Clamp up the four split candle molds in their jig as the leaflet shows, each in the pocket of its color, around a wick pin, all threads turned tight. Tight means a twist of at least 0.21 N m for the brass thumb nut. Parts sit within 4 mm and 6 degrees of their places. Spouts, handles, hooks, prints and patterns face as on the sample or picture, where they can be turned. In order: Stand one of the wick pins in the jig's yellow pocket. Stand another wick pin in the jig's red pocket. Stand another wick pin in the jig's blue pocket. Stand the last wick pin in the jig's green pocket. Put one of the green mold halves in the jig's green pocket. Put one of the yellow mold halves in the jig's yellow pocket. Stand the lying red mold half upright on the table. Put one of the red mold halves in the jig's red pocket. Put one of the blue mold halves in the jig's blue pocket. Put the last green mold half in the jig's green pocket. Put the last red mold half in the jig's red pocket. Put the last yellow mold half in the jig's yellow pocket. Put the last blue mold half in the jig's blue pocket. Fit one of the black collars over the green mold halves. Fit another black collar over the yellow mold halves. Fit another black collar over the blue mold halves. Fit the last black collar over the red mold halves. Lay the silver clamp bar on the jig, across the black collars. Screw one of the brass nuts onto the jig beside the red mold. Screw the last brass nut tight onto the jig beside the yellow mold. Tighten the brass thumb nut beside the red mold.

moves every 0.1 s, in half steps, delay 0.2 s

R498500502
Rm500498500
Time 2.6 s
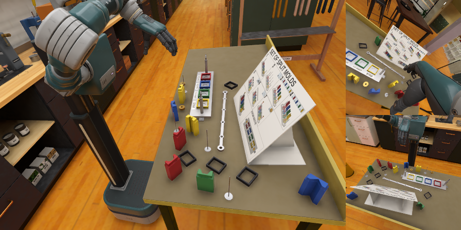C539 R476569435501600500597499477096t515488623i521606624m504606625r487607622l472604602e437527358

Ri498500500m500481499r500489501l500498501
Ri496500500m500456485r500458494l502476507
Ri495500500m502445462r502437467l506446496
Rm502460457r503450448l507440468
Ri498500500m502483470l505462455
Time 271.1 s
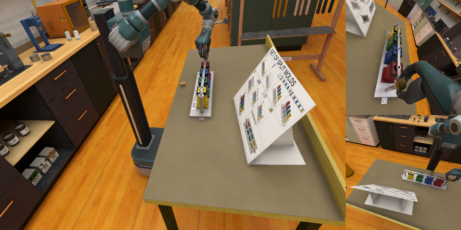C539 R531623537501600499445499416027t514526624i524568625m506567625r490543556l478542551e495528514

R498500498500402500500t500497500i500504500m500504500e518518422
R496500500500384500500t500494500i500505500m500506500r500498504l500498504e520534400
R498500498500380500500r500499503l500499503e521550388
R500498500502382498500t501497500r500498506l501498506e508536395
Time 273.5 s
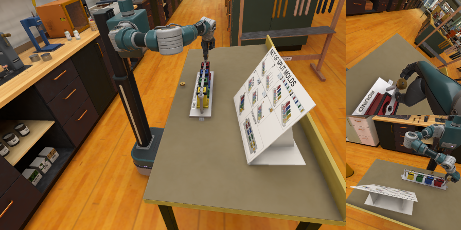C539 R531623536500600499497501600041t515518624i524575625m507575626r490540566l478539559e489571447

R496498504500380500500e560512596
R498500504500380500500e556488602
R498500504498380500500
R498500502498378498500e540476601
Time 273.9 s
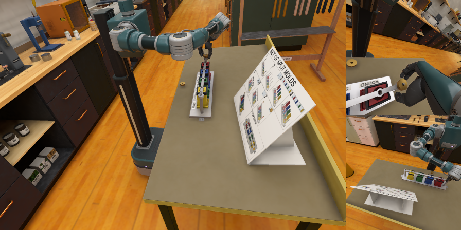C539 R531623536500600500426500567041t515518624i524575625m507575626r490540566l478539559e500574464

R498496502498378498500e529442596
R500496502498380498500e519418589
R500498500496380498500
R500498500498386498500
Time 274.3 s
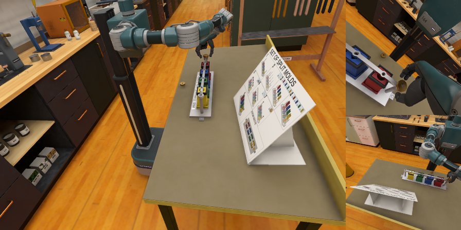C539 R531623537500600500401500490041t515518624i524575625m507575626r490540566l478539559e506565482

R500502500498406500500e502486530
R500500500498432500500
R498500500498462500500
hold
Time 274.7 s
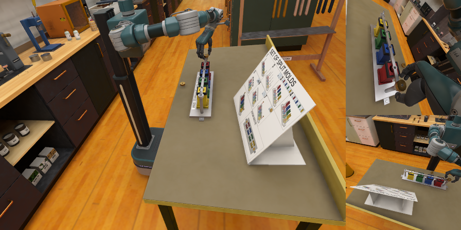C539 R531623537501600499432500427041t515518624i524575625m507575626r490540566l478539559e507560489

hold
Rt500501500m500499500
R498498504502506498500t500506500i500494500m500493500
R498498506502514498500t500512500i500489500m500488500
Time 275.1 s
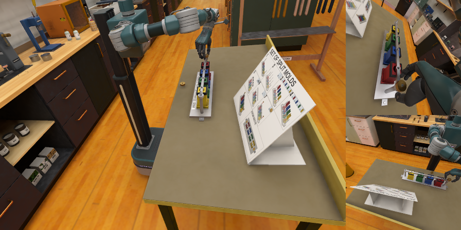C539 R531623536501600498440499420041t515519624i524575625m507575626r490540566l478539559e507560490

R498500504502526500500t500512500i500488500m500487500
R498500502500536500500t500501500i500495500m500494499
R498500502500552500500t501504498i499499499m499497498
R498502502500570500500t502512497i499497499m499495497r500500498l501500498
